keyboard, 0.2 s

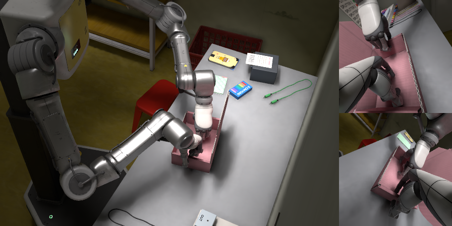R 113 1258 897, 9 97 -22, 44 17 88, 11, tips 16 30 122, 19 67 123, 7 47 82, -11 43 72. L 152 1287 1043, -1 99 14, -8 -14 99, 22, tips 16 -27 122, 16 -83 127, 7 -47 80, -11 -44 71. Base. Camera 2152, 2 74 67, 100 -3 0

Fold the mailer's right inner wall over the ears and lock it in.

R> a1 f1 s1 x11 index -1 1 0 L> f2 w2 x2 index 1 4 -1
